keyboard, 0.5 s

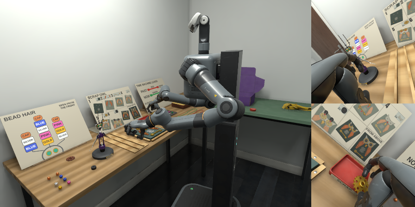R -33 512 1486, 0 100 1, -81 0 58, 23, tips 17 20 108, 26 73 109, 6 45 63, -14 43 57. L -150 474 992, -40 91 12, 91 41 -6, 29, tips 17 -15 108, 27 -77 109, 6 -44 75, -13 -40 66. Base. Camera 1378, -1 28 96, 100 4 0

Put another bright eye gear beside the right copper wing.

R> a33 f1 s116 i1 e7 x15 L> a95 r1 s96 k2 q13 l3
